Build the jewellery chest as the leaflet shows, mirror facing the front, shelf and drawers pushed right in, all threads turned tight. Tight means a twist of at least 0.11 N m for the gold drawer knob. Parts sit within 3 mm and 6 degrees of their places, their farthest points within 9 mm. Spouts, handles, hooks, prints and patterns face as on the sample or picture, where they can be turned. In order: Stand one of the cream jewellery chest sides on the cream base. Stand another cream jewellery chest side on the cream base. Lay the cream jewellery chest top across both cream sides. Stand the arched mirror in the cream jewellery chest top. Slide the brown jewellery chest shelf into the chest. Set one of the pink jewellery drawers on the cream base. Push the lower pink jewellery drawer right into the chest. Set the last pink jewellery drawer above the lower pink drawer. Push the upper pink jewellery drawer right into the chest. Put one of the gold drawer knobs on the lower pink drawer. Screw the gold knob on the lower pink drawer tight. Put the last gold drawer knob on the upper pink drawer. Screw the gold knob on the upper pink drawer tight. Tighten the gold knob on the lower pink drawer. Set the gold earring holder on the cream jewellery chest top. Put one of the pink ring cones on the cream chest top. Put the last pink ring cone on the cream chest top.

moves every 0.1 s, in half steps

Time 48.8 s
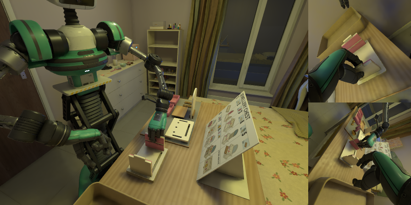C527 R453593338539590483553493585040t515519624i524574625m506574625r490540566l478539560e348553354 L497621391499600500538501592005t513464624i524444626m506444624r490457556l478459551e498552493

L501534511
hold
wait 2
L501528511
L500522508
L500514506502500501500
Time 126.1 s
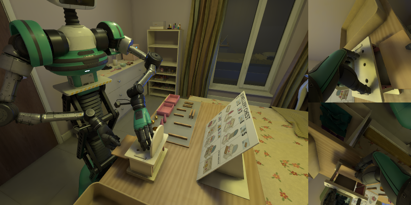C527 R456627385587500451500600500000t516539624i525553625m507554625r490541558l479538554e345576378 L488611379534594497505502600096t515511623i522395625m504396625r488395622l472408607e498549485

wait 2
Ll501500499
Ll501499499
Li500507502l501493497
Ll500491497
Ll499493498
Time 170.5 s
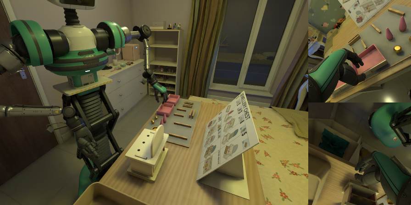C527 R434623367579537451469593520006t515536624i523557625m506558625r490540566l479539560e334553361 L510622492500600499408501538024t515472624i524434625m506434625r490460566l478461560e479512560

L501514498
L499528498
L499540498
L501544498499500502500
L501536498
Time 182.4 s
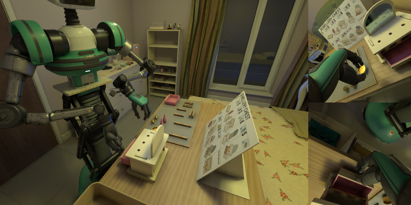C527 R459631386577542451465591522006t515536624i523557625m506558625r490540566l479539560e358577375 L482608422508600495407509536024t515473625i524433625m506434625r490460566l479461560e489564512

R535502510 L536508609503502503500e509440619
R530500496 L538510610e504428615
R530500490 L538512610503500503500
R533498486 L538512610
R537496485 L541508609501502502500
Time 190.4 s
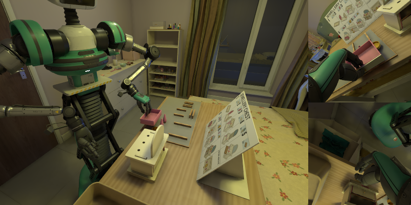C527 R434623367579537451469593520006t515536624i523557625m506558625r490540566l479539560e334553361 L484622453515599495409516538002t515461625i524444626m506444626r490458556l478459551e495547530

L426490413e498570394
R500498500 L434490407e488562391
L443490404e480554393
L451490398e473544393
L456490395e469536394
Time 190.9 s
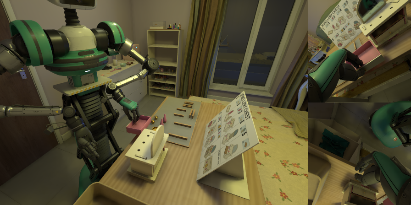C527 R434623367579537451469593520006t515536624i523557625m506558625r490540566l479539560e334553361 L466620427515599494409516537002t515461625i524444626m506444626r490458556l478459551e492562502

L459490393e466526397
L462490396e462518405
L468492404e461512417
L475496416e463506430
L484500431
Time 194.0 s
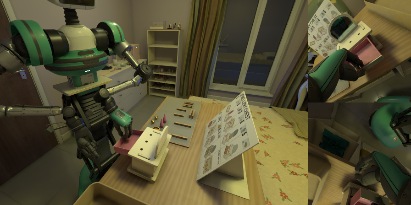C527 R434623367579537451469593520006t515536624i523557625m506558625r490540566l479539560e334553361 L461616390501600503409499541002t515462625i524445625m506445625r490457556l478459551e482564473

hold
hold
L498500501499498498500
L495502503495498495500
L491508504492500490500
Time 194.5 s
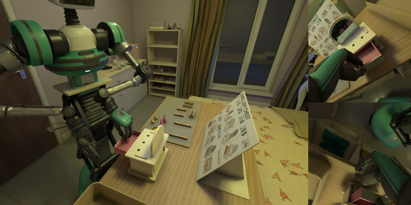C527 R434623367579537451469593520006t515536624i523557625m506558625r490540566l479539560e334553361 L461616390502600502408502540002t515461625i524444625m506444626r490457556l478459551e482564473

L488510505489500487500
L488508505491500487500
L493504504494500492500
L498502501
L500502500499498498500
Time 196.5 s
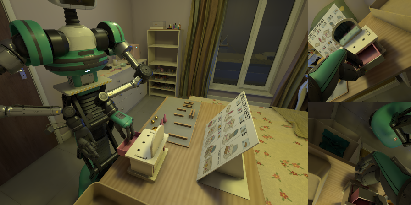C527 R434623367579537451469593520006t515536624i523557625m506558625r490540566l479539560e334553361 L464619389511599495409512539002t515461625i524444625m506444626r490457556l478459551e482565473

L510498494t501482493i498507497
L510498494
L509498496
L509500496
L507500498
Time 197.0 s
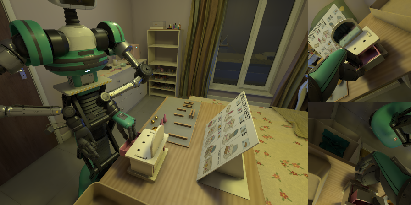C527 R434623367579537451469593520006t515536624i523557625m506558625r490540566l479539560e334553361 L467618388511599495409512539002t515461625i523443625m506444626r490457556l478459551e482564473

hold
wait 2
Lt501492498i499504499m500505498
Lt500501500i500501500m500501500
Li500499500m500499500
Lt500501500i500498500m500498500
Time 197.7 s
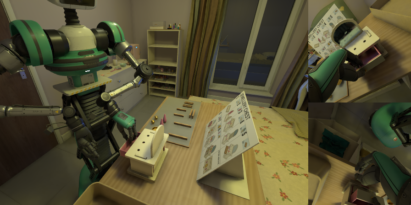C527 R434623367579537451469593520006t515536624i523557625m506558625r490540566l479539560e334553361 L467618388511599495409512539005t515463625i523443625m506443626r490457556l478459551e483564473

Lt500501500i500497500m500497500
Lt500502500i500497500m500497500
Lt500509499i500492500m500493499r500502503l500500502
Lt500512499i500488500m500490499r500503504l500501503
Li500492500r500502506l501502506
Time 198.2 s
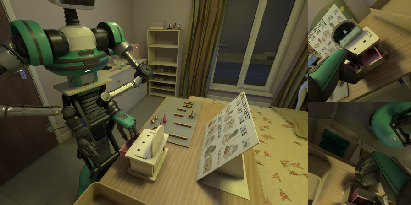C527 R434623367579537451469593520006t515536624i523557625m506558625r490540566l479539560e334553361 L467618388511599495409512539017t515468625i523436625m506437626r490458558l478459552e483564474

Li500497500l500501503
Lm501496500r500500502
Lm501496500r500500502l500500502
Lm501496501r500500502
L500500500m500495501r500500502
R502500501 L500492500r500500502l500500502e505492497
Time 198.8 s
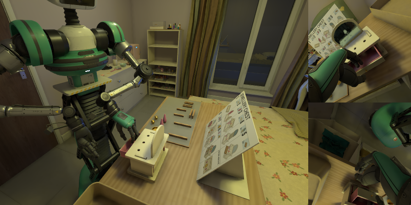C527 R434623367579537451469593520006t515536624i523557625m506558625r490540566l479539560e334553361 L466618388511599495409512539030t515476624i523430625m506431625r490460564l478460558e483564474

R505500504 L498482501m500495501e507490496
R520502512497500495500 L496466505
R539506523494500490500e520548526 L492454512m500499500l501501501
R561510535491502487500 L491450516m500502500
R577512546490502483500 L491456516m500503500
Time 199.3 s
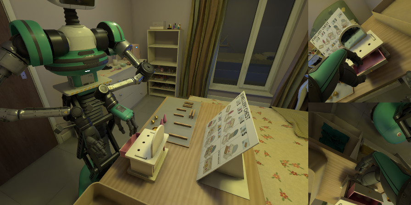C527 R441624371581531449474595517006t515536624i523557625m506558625r490540566l479539560e338562366 L465610390511599495409512539032t515476624i523430625m506428626r490460566l479461560e485562474

R577510546490502483500 L495470511
R557508534493500488500 L496486505
R534504520496500493500
L498500499
hold
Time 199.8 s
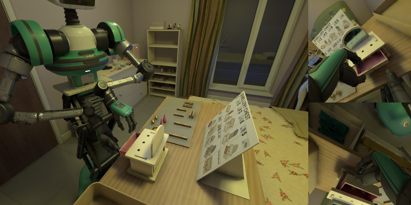C527 R454626378583520447483598512006t515536624i523557625m506558625r490540566l479539560e346573373 L465606391511599495409512539030t515476624i523430625m506430626r490460566l479461560e486561474

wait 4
R500502500
hold
hold
hold
Lt500501501i500498501m500501499
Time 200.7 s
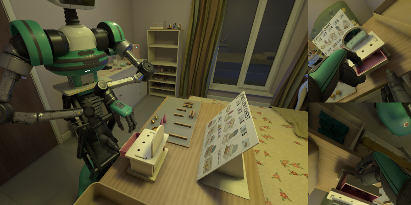C527 R454626378583520447483598512006t515536624i523557625m506558625r490540566l479539560e346572373 L464606391511599495409512539031t515476624i523430625m506430626r490460566l479461560e486561474

Lt500508502i499490502m499509494
Lt500521502i496477502m499522477
Lt501530499i496470498m499522462
Lt501527497i495476496m501513463
Li495487496m501503477
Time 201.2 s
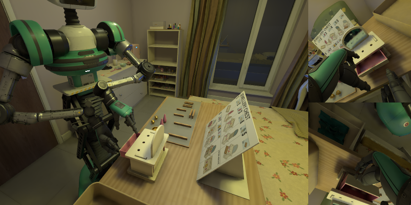C527 R454626378583520447483598512006t515536624i523557625m506558625r490540566l479539560e346572373 L464606391511599495409512539063t515505625i519399626m505455587r490460566l479461560e486561474

Lt500507498m501502490
Lm500501494
hold
R505500504 L503500511500504500500t500495501i500505501
R511500511 L509500529502510501500t500489502i500511502
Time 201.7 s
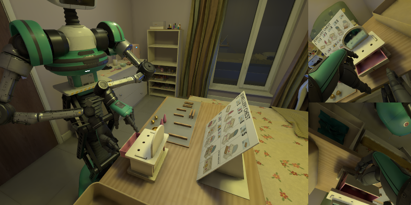C527 R455626379583520447483598512006t515536624i523557625m506558625r490540566l479539560e347573373 L465606393511599495410512541067t515509624i515398625m506456575r490460566l479461560e486561475

R521502520 L520500555501518502500t500487501i500514501e539486562
R529504529 L529500585503528503500t500488500i500514500e554474598
R536504528 L536502605505534504500t500490500i500512500e556462627
R533502522 L538504612505536504500t500489500i500513500e548452644
R531500507 L543512607505538504500t500488500i500513500e534440650
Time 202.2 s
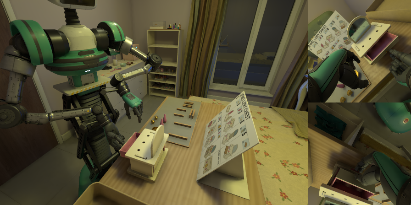C527 R462627384583520447483598512006t515536624i523557625m506558625r490540566l479539560e353577377 L472606413508600496421509561040t515492625i515418625m506456575r490460566l479461560e498554501

R528500495 L549524602505538505500t500490500i500505500e517434652
R528498487 L554532600505538505500t500492500i500504500e499428649
R533496486 L556536600505538505500t500493499i500510499m500500498l500499499e481428638
R537496485 L558536599505538505500t500501500i500502500m500500499l500499500e469426622
R535496485 L558538597505536505500t500498500i500502500
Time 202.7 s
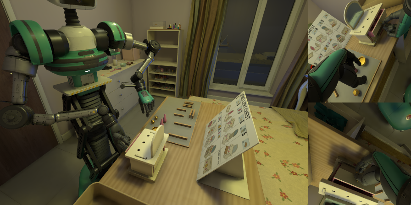C527 R469626382583520447483598512006t515536624i523557625m506558625r490540566l479539560e360579378 L484614439503600498446503584022t515480624i516430625m506456573r490460566l479461559e496536537

R533496486 L562540592503532505500t499500500i500497500m500500501
R526498488 L564542586503524503500t500499500
R521498491 L562536569501514502500i499499500l500501500
R512500493 L549528549
R509500496 L532516527
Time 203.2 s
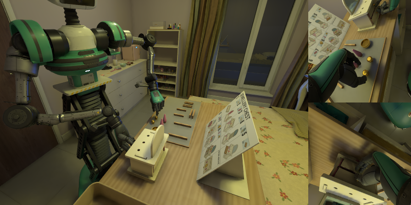C527 R476626379583520447483598512006t515536624i523557625m506558625r490540566l479539560e365579378 L500624459500600500462500593023t515480624i515427625m506457574r490460566l479461560e489526550

R507500498 L513506512
hold
hold
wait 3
L499500498
hold
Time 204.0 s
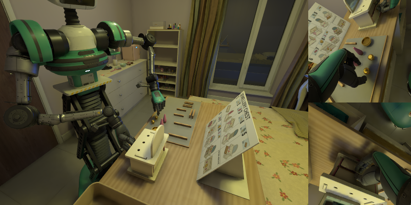C527 R477626379583520447483598512006t515536624i523557625m506558625r490540566l479539560e366579378 L501625460500600500462500593023t515480624i515427625m506457574r490460566l479461560e489526551

hold
hold
L498512499
L496524499
L496532499500502500500
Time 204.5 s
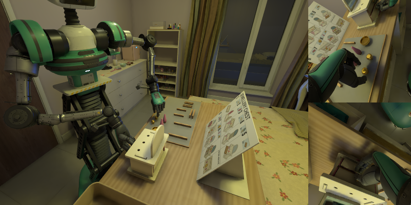C527 R477626379583520447483598512006t515536624i523557625m506558625r490540566l479539560e366579378 L500628459500600500462500593023t515480624i515427625m506457574r490460566l479461560e489527550

L498532499
L500524500
L499514502
L500506500
hold
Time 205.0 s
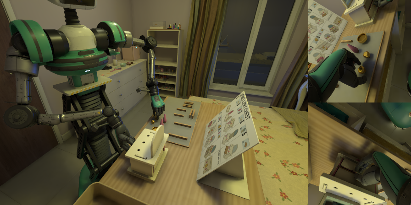C527 R477626379583520447483598512006t515536624i523557625m506558625r490540566l479539560e366579378 L500633460500600500463500593023t515480624i515427625m506457574r490460566l479461560e490530548

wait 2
Lt500495500i500505500
hold
Lt500495500i500505500
Lt500495500i500505500
Lt500496500i500505500
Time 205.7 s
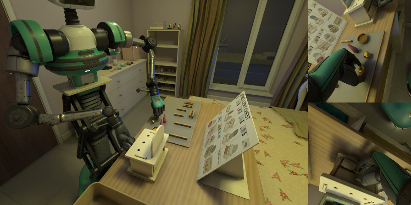C527 R477626379583520447483598512006t515536624i523557625m506558625r490540566l479539560e366579378 L500633459500600500463500593014t515474624i515432625m506457574r490460566l479461560e490530548

Lt500496500i500505500
Lt499495500i500505500
Lt500496499i500504499
Lt501492498i501508498m500500497r500500498l500499498
Lt501490497i501510497r500500497l501500497
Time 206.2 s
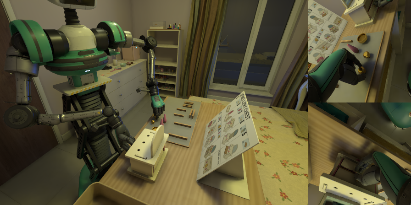C527 R477626379583520447483598512006t515536624i523557625m506558625r490540566l479539560e366579378 L500633459500600500463500593010t515471625i515435626m506456573r490460565l479461559e490530548

Lm500500497l501499497
Lt501488497i502512497m500500497r500500497l501499497
Lm500500497r500500497
Lm500500497r500500497l500500498
Lm500500497r500500497l500500498
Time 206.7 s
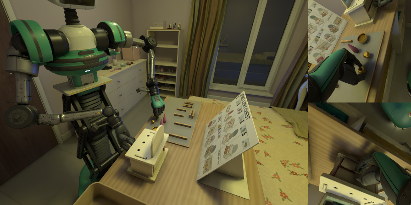C527 R477626379583520447483598512006t515536624i523557625m506558625r490540566l479539560e366579378 L500633459500600500463500593010t515471624i516436626m506456568r490460560l479460555e490530548

R496498501t500494500i500506500m500506500 L500496500m500500497l500500498
R489498503t500491500i500509500m500509500 L500492500m500500497r500499498l500499498
R479498507 L496480501
R468496512502502499500 L488466499501500498500m500499497r499499498l500499498
R466490509511506499500m500501500 L475456493500504492500
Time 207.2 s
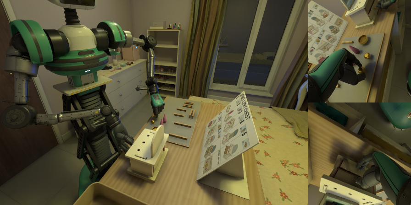C527 R473626380582520447484598512023t515528624i523566625m506566625r490540566l479539560e363579378 L499629460500600500463500593010t515471624i516436626m506456564r490459557l479459552e490528549

R470484504519512499500 L459456483500508484500
R478476496525518501500 L446468471501512475500i501512496r500498499
R485474494529522500500 L441482459500516469500
R491472489531524500500 L439494450499518465500e522544458
R489472487534524499500 L440498446500518463500
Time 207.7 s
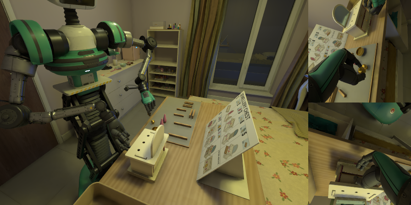C527 R467620380574533441488593536024t515528624i523566625m506567625r490540566l479539560e359578376 L487622452523597499474507596010t515471624i515436625m506455563r490457556l478459551e491532546

R489470487534524499500 L446498442500518463500
R491470489534524499500 L448500438500518463500
R496470491533522501500 L453502435500518463500
R502470492533522501500 L456504434500518463500e506568419
R508466492534524499500 L458504435500518463500e500562417
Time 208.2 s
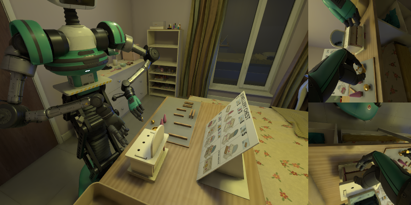C527 R465613377562551440498578563024t515528624i523566625m506567625r490540566l479539560e358577375 L476622436553585493493513599010t515471624i515436625m506455563r490457556l478459551e494550528

R512466493534524499500 L458502433500518463500e494558417
R512466493532524498500 L458502435500518463500e487554420
R512468495531524500500 L460504433500520463500e482548421
R514470494533524501500 L465508432499520465500e479542424
R518474495534522499500 L473510431499518465500e477534425
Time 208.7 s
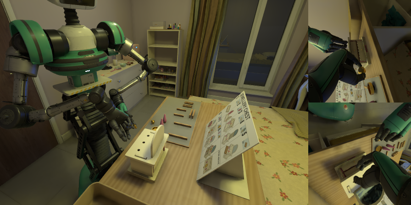C527 R468606376550568445514556582024t515528624i523566625m506567625r490540566l479539560e364578376 L467622418575563482514512598010t515471624i515436625m506455563r490457556l478459551e491563507

R522482494534522499500 L480512430499518465500e476528429
R526486495532524498500 L485512427500518463500e475522431
R530494496531524500500 L487516428500518463500e475518433
R532496496533522501500 L488516428499518465500e474514435
R535498495534522499500 L494514430500518469500e477508442
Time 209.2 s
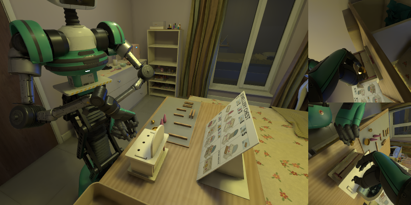C527 R474603375540582459532530590024t515528624i523566625m506567625r490540566l479539560e372580379 L463625399588536469531505595010t515471624i515436625m506455563r490457556l478459551e484569489

R533498494532524498500 L501510436501514475500e480502451
R532498496532524498500 L513506445500510484500
R532500496534522499500 L522504456
R533504494532522498500 L527504468499502498500
R532508496529522500500 L523502477
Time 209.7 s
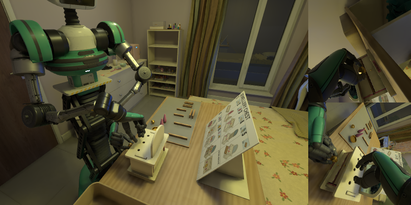C527 R481603374534591475548506587024t515528624i523566625m506567625r490540566l479539560e380580383 L466626386590524463538500592010t515471624i515436625m506455563r490457556l478459551e481569481

R530512498525518499500 L512500487
R528518497519514499500e515496498
R519520497511508499500e507494489
R509516498
R502510499
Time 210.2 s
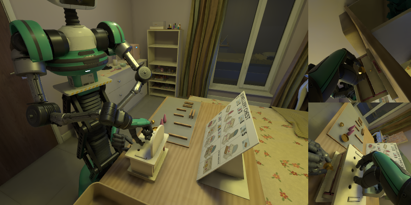C527 R488608374532594487559491580024t515528624i523566625m506567625r490540566l479539560e383580383 L468626384590523462539500592010t515471624i515436625m506455563r490457556l478459551e481568480

R500504500500500500500
hold
hold
R500500500
Re494494484
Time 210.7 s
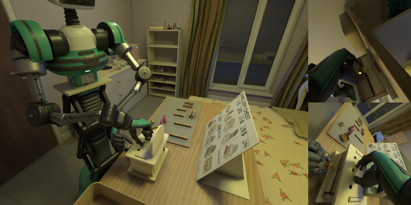C527 R488608374532594487559491580024t515528624i523566625m506567625r490540566l479539560e383580383 L468626384590523462539500592010t515471624i515436625m506455563r490457556l478459551e481568480

Re484480458
Re478468438
Re479460434
Re483456435 L500500500
Re487452441
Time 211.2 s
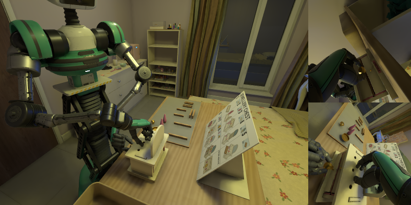C527 R488608374532594487559491580024t515528624i523566625m506567625r490540566l479539560e379572370 L468626384590523462539500592010t515471624i515436625m506455563r490457556l478459551e481568480

Re491450444
Re495448449
R499500502e498448454
Re501448459
R500500500
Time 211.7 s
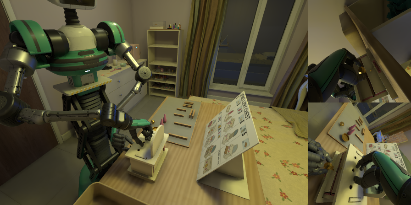C527 R488608374532594487559491580024t515528624i523566625m506567625r490540566l479539560e378559357 L468626384590523462539500592010t515471624i515436625m506455563r490457556l478459551e481568480

Re501484490
hold
hold
hold
hold
Re504478486
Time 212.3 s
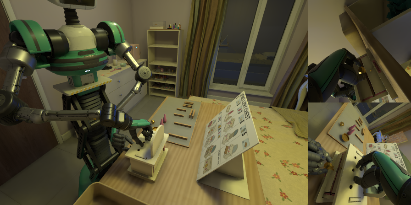C527 R488608374532594487559491580024t515527624i523566625m506567625r490540566l479539560e378557356 L468626384590523462539500592010t515471624i515436625m506455563r490457556l478459551e481568480

Re507458475
Re510448472
Re513448475
R498500501500498500500e512450478
Re514450481
